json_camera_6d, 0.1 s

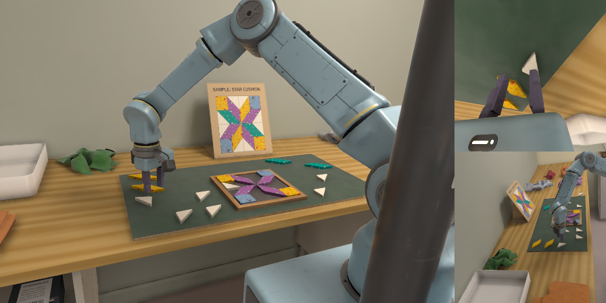R -201 91 805, -3 95 31, -53 25 -81, 36. Base. Camera 405, 4 -95 -32
{"arm": {"position": [-0.201, 0.091, 0.805], "rotation": [0.847, 0.194, -0.494, -0.530, 0.249, -0.811], "gripper": 0.036}, "base": [0.000, 0.000, 0.000]}

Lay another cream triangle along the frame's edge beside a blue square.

{"arm": {"position": [-0.218, 0.100, 0.802], "rotation": [0.839, 0.200, -0.506, -0.543, 0.245, -0.804], "gripper": 0.036}, "base": [0.000, 0.000, 0.000]}
